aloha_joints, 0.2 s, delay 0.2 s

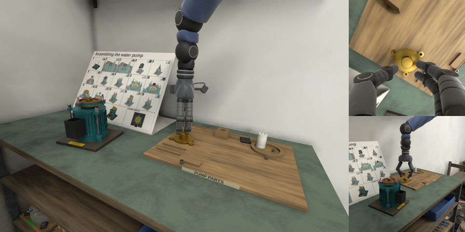R joints 90 47 -124 93 -57 -1 -61, 748 -398 69, -1 0 -100, -96 -28 1, 41, tips 0 -32 177, 15 31 178, -15 31 178. Torso joints 901. Base. Camera 142 -498 303, 93 20 -30, 22 -97 4
[1.576, 0.822, -2.159, 1.621, -0.993, -0.022, -1.062, 0.27, 0.000, -0.032, 0.177, 0.015, 0.031, 0.178, -0.015, 0.031, 0.178, 0.901, 0.000, 0.000, 0.000]

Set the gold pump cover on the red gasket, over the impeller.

[1.564, 0.827, -2.146, 1.620, -0.995, -0.038, -1.067, 0.27, 0.000, -0.032, 0.176, 0.015, 0.031, 0.178, -0.015, 0.031, 0.178, 0.901, 0.000, 0.000, 0.000]
